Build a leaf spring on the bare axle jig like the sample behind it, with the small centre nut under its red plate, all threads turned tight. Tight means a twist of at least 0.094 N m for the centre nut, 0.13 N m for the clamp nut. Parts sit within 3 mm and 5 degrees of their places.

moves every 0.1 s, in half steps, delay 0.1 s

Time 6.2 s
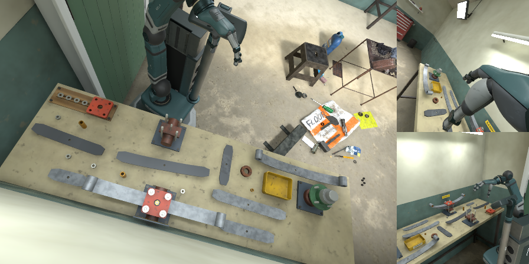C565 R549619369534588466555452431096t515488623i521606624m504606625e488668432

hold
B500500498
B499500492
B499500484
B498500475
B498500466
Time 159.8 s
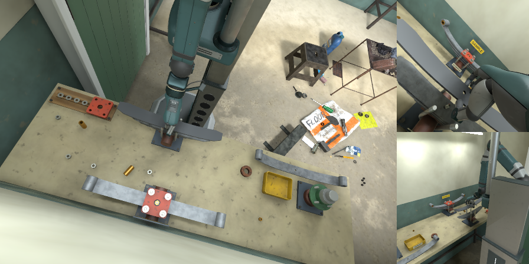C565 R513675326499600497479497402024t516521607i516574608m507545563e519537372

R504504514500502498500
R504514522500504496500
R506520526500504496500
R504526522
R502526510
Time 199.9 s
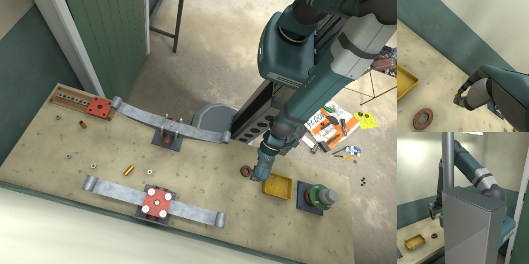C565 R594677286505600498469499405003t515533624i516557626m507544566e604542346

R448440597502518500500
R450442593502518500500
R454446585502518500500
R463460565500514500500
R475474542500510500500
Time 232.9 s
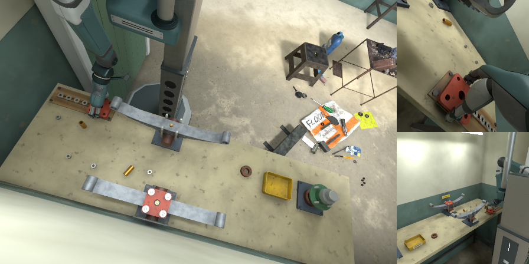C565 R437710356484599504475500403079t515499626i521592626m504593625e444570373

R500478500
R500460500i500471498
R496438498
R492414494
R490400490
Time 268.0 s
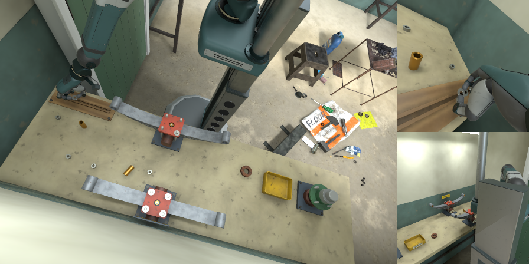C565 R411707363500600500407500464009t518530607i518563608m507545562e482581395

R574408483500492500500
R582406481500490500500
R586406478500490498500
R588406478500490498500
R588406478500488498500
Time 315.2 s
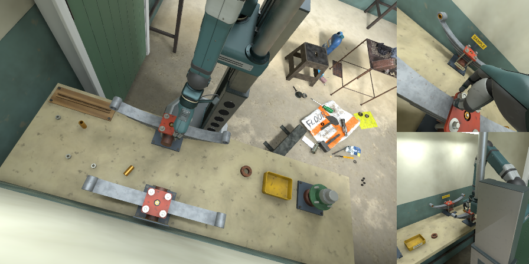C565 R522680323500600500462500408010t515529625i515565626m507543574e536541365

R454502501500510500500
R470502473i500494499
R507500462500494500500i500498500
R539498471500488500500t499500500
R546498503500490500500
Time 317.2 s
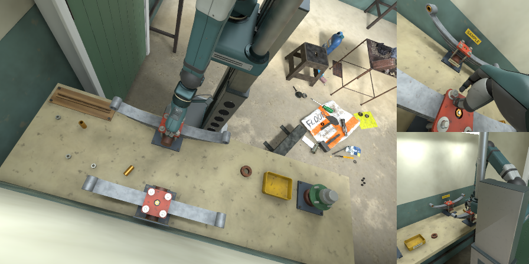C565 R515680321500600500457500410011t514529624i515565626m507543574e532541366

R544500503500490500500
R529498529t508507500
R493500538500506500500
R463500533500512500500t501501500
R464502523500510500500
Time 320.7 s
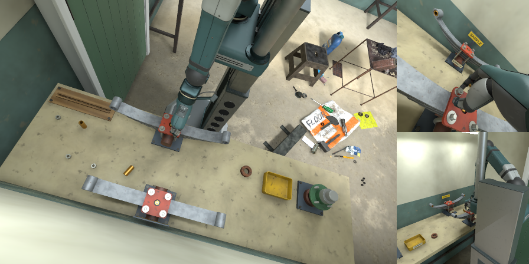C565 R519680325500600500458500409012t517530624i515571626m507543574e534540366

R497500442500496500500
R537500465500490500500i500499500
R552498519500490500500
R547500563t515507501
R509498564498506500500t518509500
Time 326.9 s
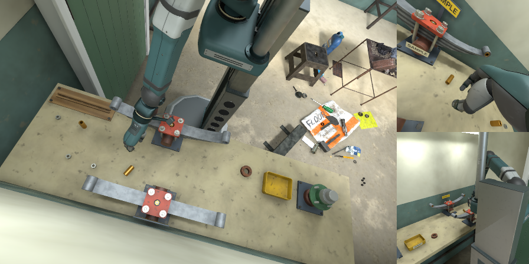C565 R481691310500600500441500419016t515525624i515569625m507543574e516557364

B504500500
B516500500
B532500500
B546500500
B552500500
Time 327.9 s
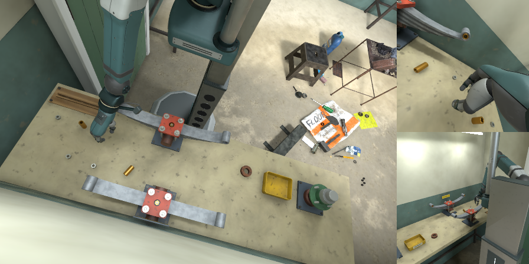C565 R453691318500600500441500419016t515525624i515569625m507543574e488557371

hold
hold
hold
hold
hold
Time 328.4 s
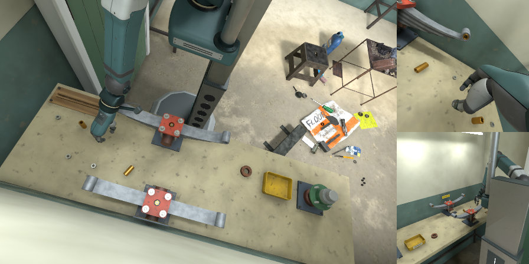C565 R454691317500600500441500419016t515525624i515569625m507543574e488557371

hold
hold
R492506488
R482514472
R465528449
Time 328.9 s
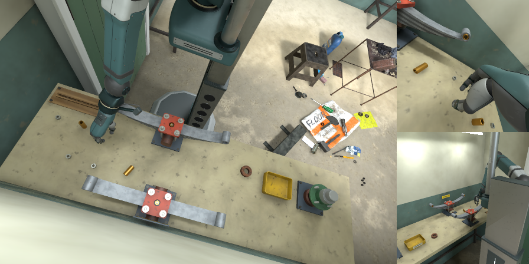C565 R453692316500600500441500419016t515525624i515569625m507543574e488558371

R451538429
R445544421
R445542423
R457532439
R471520461
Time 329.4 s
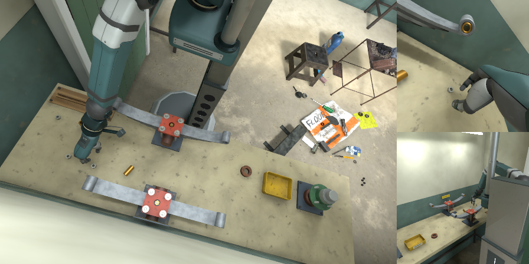C565 R441701298500600500441500419016t515525624i515569625m507543574e485575366

R486510480
hold
R500500500500500500500
R500498500
hold
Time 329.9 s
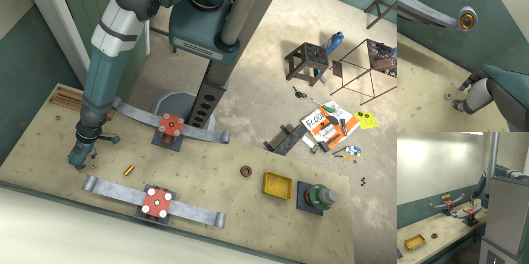C565 R438704294500600500441500419016t515525624i515569625m507543574e484582364

hold
R506512496500498500500
R512524492
R512532490500496500500
R510532494t500505500i500495500
R506528496
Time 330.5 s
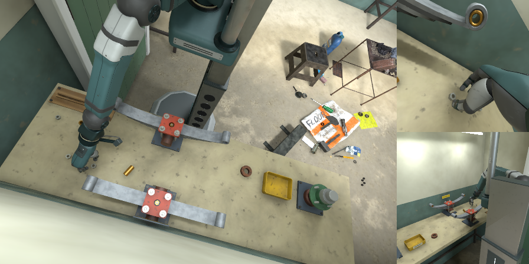C565 R440708293500600500442501418016t515525624i515569625m507543574e485586363

R504524500t500505500i500495500
R500514500t500504500i500495500
Rt500504500i500495500
Rt500504500i501495500
Rt500501499i500497499
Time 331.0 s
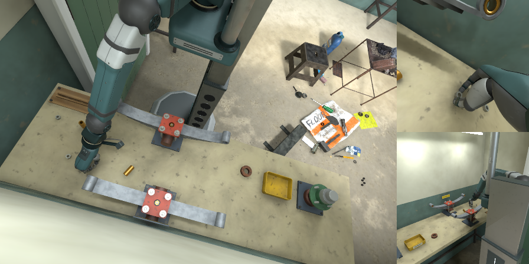C565 R440712292500600500443500418006t515531624i515562626m507543574e485591363

Rt500505498i501494498m500500498
Rt501506498i501493498m500500497
Rt501507498m500500497
R502494500m500500497
R502482502m500500497
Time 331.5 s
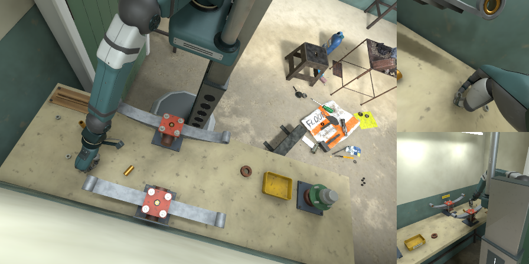C565 R440712292500600500443500418005t515532624i516560626m507544571e485591363

R506460504m500500497
R514440508500498500500
R536422519500496500500m500500497
R559412531500494500500
R571406539500494500500
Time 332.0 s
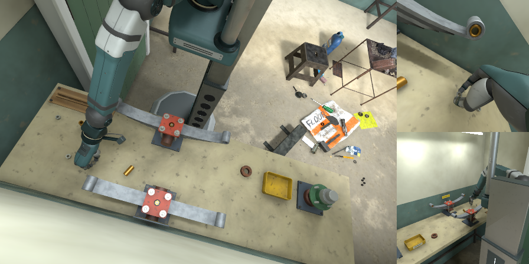C565 R444701294500600500444500417005t515532624i516560626m507544567e486578364

R573406541500494500500m500501498
R573408539502492500500
R575412541502492498500
R585422544502490498500
R595440550502488498500
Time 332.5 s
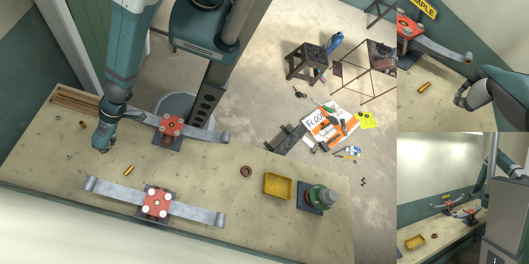C565 R462677304499600499449499414005t515532624i516560626m507545564e497549370

R601464554502486500500
R607484556500486500500
R611496558500484498500
R611504558502482498500
R611508558502480498500
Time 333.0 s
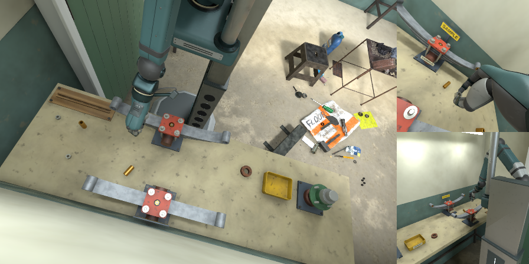C565 R487669318499600499460499408005t515532624i516560626m507545564e509535377

R611512556502480498500
R607514554500478500500
R597514550500478500500
R575510539500484498500
R550506525502490498500
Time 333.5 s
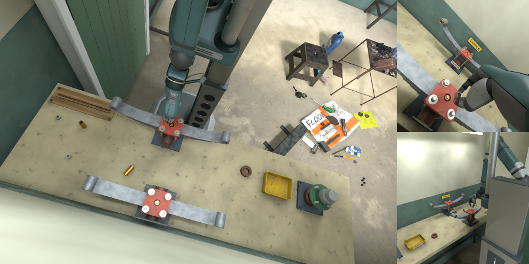C565 R514671333499600500478499403005t515532624i516560626m507545564e520532376

R526504512502494498500
R512502502
hold
hold
hold
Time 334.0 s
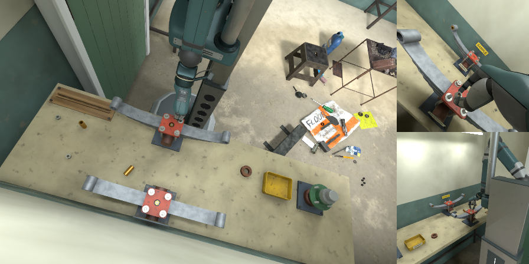C565 R520672336500600500483500402005t515532624i516560626m507545564e523532376

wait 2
R506506502496496502500
R512514502494494502500
R512518502494494502500
R510518500496496502500
R506516500t502505499i501493498
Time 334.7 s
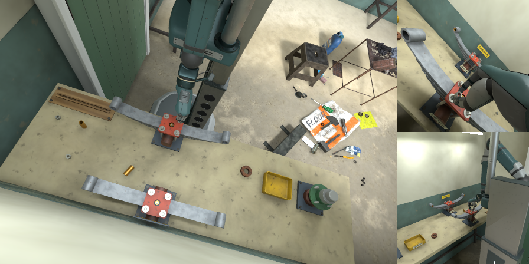C565 R522675336498600497486497401005t515532624i516560626m507545564e524535373

R502514500
R500512500
R500512500
hold
R500502502
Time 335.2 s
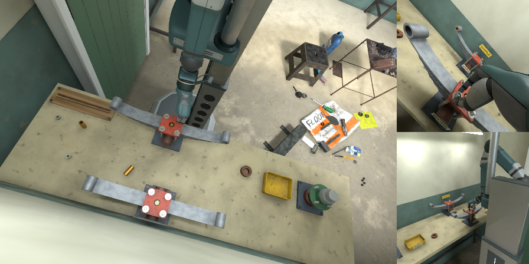C565 R523679336498600497487496401005t517532624i516560626m507545564e524539369

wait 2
Rt499503499i500497499
Rt499500500i500499500
Rt500498500i500502500
Rt500497500i500502500
hold
Rt500499500
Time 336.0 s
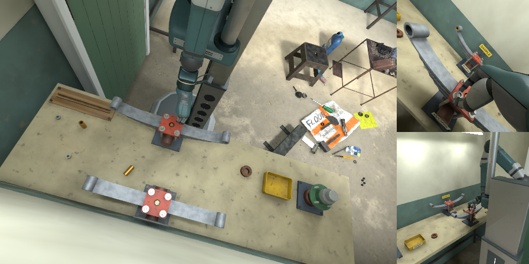C565 R523679336498600497487496401009t516530624i516563626m507545564e524539369

Rt500501500
hold
R500502500
R500504498502502498500
R500506498504502498500t500499500i500502500m500500502
R498506498506502498500m500498503
R492504500504504498500
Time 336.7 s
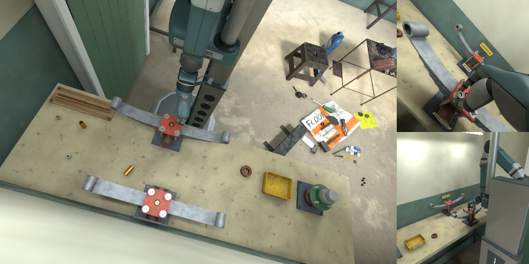C565 R523680336499600498486498401009t516530624i516564626m507545565e524539369

R480502502502508498500t499500500m500498504
R476500498t499500500
R482500486
R506500480500496500500m500500502
R538500483500488500500m499500502
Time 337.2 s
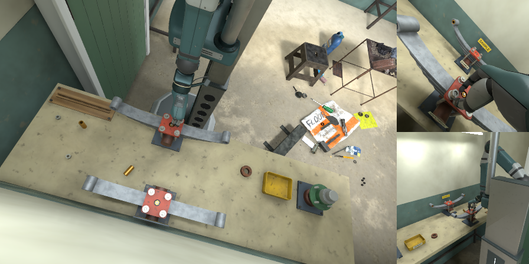C565 R519680334500600500482500402009t515529624i516565626m507542570e521539369

R548500501500486500500t501500500m499500502
R536500527t507504500m500500502
R503500536500502500500t506507500m500501502
R465500531500512500500t502502500
R452500503500514500500m500501501
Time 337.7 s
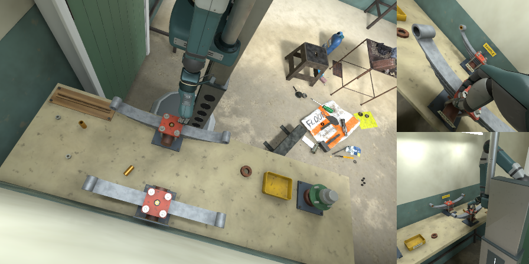C565 R525680338500600500487500401011t516530624i516567626m506542573e525539368

R466500475t499499500i499494499m500501501
R499500462500498500500i499495499
R535500471500490500500i499498499
R546500499500488500500i500500499
R534498527498492500500t506505500i500501500
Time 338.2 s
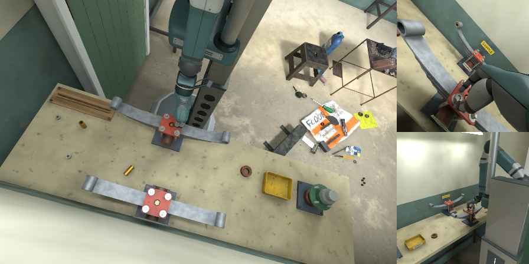C565 R523680333500600501486501401016t510523625i515564625m506543574e524539368

R501498538498502500500t505507499
R465500529500512500500t502503499
R454500503500514500500t500501500
R466502475t499499500i500494499
R499500462500498500500
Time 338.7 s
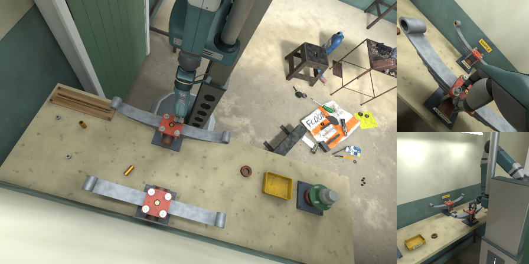C565 R520680338500600500482500402010t516530624i515566626m506544574e522539369

R535500471502488500500i500499500
R546500499500486500500
R532498527t506505500
R501500538500502500500t505507499
R465500529500512500500t502502500
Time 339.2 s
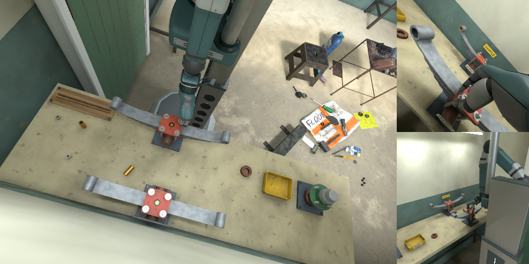C565 R526680337500600500488500401011t515528624i515565626m506544574e526539368

R454500503500514500500t500501500
R466500475t499499500
R499500462500498500500i500495499
R535500471500488500500i500499500
R546500499500486500500t501501500
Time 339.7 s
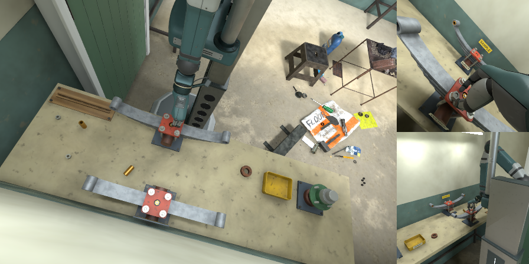C565 R521680334500600500484500401013t512526624i515564625m506544574e522539369

R532498525
R501500538500502500500t505507500
R465500531500512500500t501502500
R456500515500514500500
R470502509
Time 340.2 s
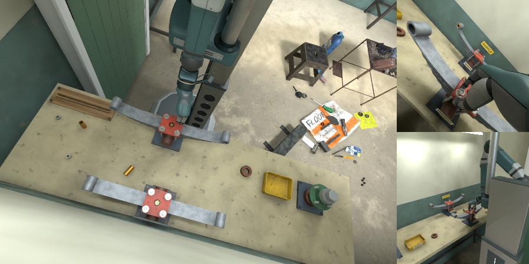C565 R522680339500600500484500401012t516530625i515570627m506544574e524539369

Ri500494499
hold
Ri500499500
R498498488
R495498466i500501500
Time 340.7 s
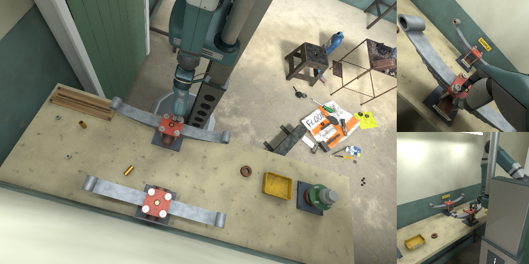C565 R519680339500600500482500402009t516529625i515564626m506544574e521539369

R509500460500496500500
R535500471500488500500
R546500499500488500500
R536498527498492500500
R503500538498502500500t505507499
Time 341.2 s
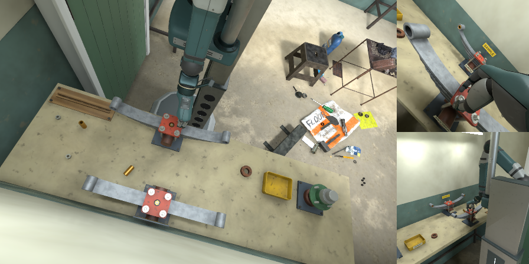C565 R525680334500600500488500401013t513526625i515564626m506544574e525539368

R465500529500512500500t501502500
R452500503500514500500
R466502475502508500500i499495499
R499500462500498500500i500496499
R535500471500490500500
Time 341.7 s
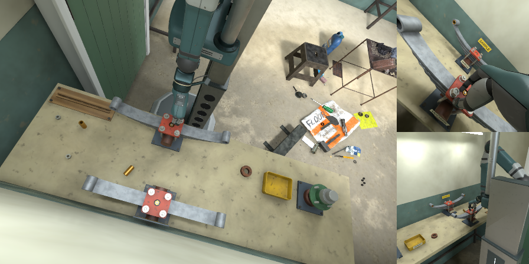C565 R519680335500600500482500402010t516529625i515565626m506544574e522539369

R546500499500488500500
R532498527500492500500t506505499
R501498538500502500500t505507498
R465500529500512500500t501502499
R454500503500514500500
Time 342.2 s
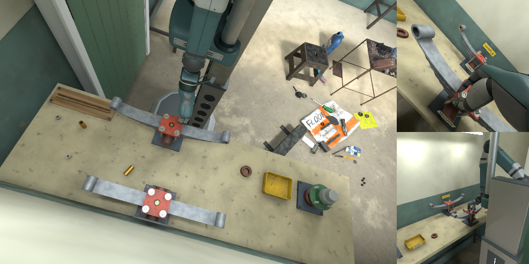C565 R524680338500600500486500401011t516530624i515567626m506544574e525539369

R466502475
R499500462500498500500i500496499
R535500471500488500500i500499500
R546500499500486500500t501500500
R534498527t507505500
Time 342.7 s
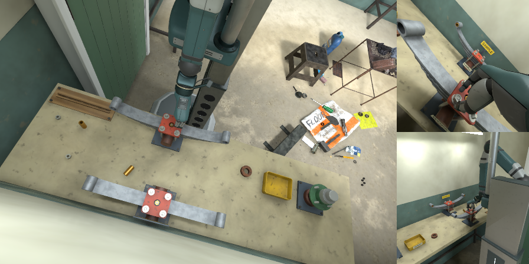C565 R523680333500600501487501401016t510523625i515564625m506544574e524539368

R501498538498502500500t505507500
R465500529500512500500t501502500
R454502503500514500500
R466502475
R497500462500498500500i500495499
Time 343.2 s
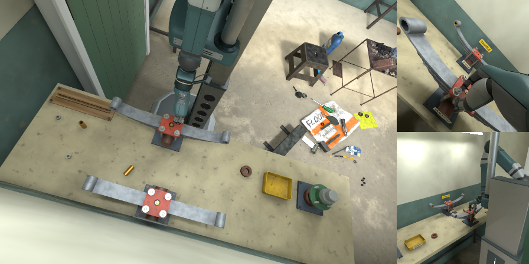C565 R520680338500600500482500402010t516529624i515566626m506544574e522539369

R535498471500488500500t499500500i500499500
R546498499500486500500
R534500527t506505500i500501500
R501500538500502500500t505507499
R465500531500512500500t502502500
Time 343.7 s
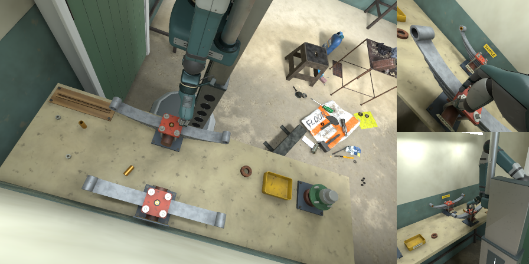C565 R526680337500600500488500401011t515528625i515564626m506544574e526539368

R454500503500514500500t500500499
R466502475t499499500i499494499
R497500462500498500500i500495499
R535498471500490500500i500499499
R546498499500488500500
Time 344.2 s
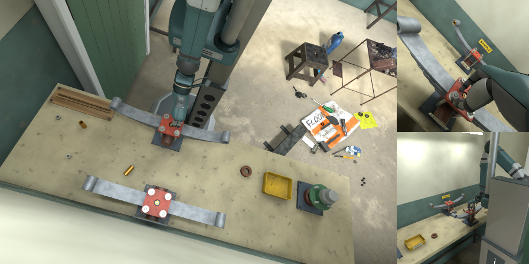C565 R521680334500600500484500401012t512527625i515564625m506544574e522539369

R534498527498492500500t506505499i500501500
R501500536500502500500t505507499
R465500529500512500500t502502500
R454500503500514500500t500500501
R466502475t499499500i500495499
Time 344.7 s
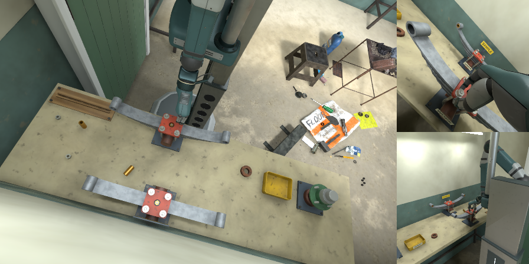C565 R522680338500600500483500401012t516530624i515569626m506544574e524539369

R483500464i500495500
R496500478i500498500
hold
Ri500501500
Rt501502500i500501500
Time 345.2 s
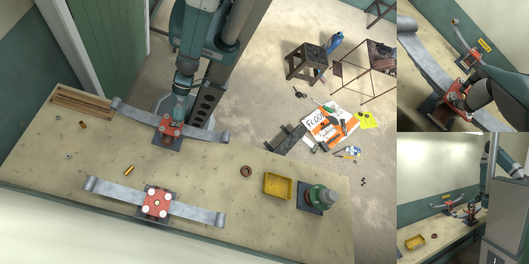C565 R519680334500600500482500402011t515528624i515564625m506544574e521539369

R514500496500496500500
R540500493500488500500
R548498505500486500500
R536498527t508505500
R503500536500502500500t506508499
